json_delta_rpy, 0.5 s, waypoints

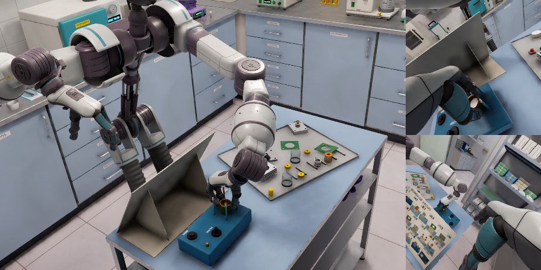R 447 -499 465, -1 1 -100, 94 35 0, 119, tips 21 -14 152, 30 130 154, 6 130 155. L 648 -188 109, -2 0 -100, 100 8 -2, 33, tips 23 -29 153, 34 -82 155, 9 -83 154. Base. Camera 1390 -997 1075, -60 60 -53, 74 67 -8

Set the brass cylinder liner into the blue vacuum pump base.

{"right": {"position": {"x": 0.1, "y": 0.1, "z": 0.0}, "thumb": {"thumb_x": -0.1, "thumb_y": 0.1, "thumb_z": 0.0}, "index": {"index_x": 0.0, "index_y": -0.1, "index_z": 0.0}, "middle": {"middle_x": -0.1, "middle_y": -0.1, "middle_z": 0.0}}, "left": {"position": {"x": 0.1, "y": 0.2, "z": -10.6}, "rotation": {"roll": 0.0, "pitch": -0.1, "yaw": 0.0}, "grip": 0.15, "thumb": {"thumb_x": 0.0, "thumb_y": -18.0, "thumb_z": -4.0}, "index": {"index_x": -1.0, "index_y": 9.4, "index_z": -2.1}, "middle": {"middle_x": -1.0, "middle_y": 7.0, "middle_z": -2.0}}, "base": {"forward": 0.0, "left": 0.2, "turn_left": 0.0}}
